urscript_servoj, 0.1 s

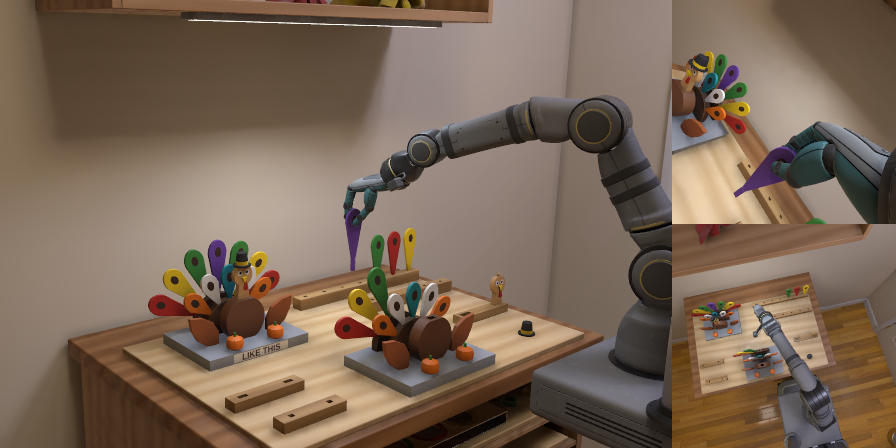R joints -20 21 -2 87 -4 21 6, 607 186 1107, 22 6 -97, 94 26 23, 0, tips 15 39 102, 18 54 107, 3 48 106. Torso joints 580. Base. Camera -521 1209 1464, 74 -63 -23, -65 -76 2
servoj([-0.3430, 0.3705, -0.0320, 1.5251, -0.0743, 0.3728, 0.1010])
rq_move(255)
set_thumb([0.015, 0.039, 0.102])
set_index([0.018, 0.054, 0.107])
set_middle([0.003, 0.048, 0.106])
set_torso([0.580])
set_base([0.000, 0.000, 0.0000])

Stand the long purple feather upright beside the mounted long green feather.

servoj([-0.5748, 0.1138, -0.1428, 1.8182, -0.3166, 0.3704, 0.4111])
set_thumb([0.016, 0.058, 0.092])
set_index([0.017, 0.045, 0.105])
set_middle([0.004, 0.040, 0.101])
